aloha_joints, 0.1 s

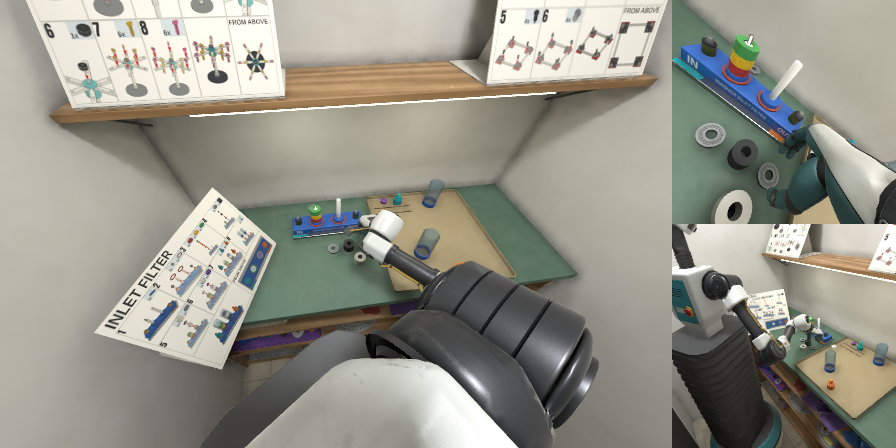R joints -17 38 108 10 -60 47, 372 -439 49, 0 0 -100, 88 -47 0, 50, tips 15 15 124, 24 79 126, 6 79 125, -10 40 66, -22 39 59. Torso joints 442. Base. Head -38 50. Camera 51 -53 720, 51 -39 -77, -62 -79 0
[-0.296, 0.667, 1.887, 0.175, -1.048, 0.820, 0.52, 0.015, 0.015, 0.124, 0.024, 0.079, 0.126, 0.006, 0.079, 0.125, -0.010, 0.040, 0.066, -0.022, 0.039, 0.059, 0.442, 0.000, 0.000, 0.000, -0.664, 0.872]

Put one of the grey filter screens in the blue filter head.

[-0.278, 0.606, 1.815, 0.140, -0.996, 0.779, 0.51, 0.015, 0.014, 0.124, 0.024, 0.079, 0.126, 0.006, 0.080, 0.125, -0.010, 0.040, 0.066, -0.021, 0.039, 0.059, 0.442, 0.000, 0.000, 0.000, -0.664, 0.872]
